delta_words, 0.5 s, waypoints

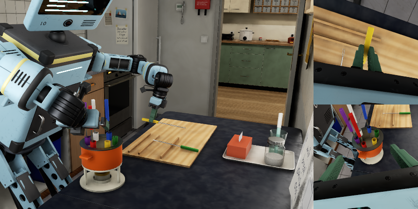R -207 338 955, 6 51 86, 100 0 -6, 110. L -13 506 1542, -25 97 2, 30 6 95, 11. Base. Camera 1369, 1 27 96, 100 -2 0

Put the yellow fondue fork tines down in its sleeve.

R right 0 L left 71 up 117 near 147 tipnear 6 ccw 15 tipleft 26 close 5 B500500500
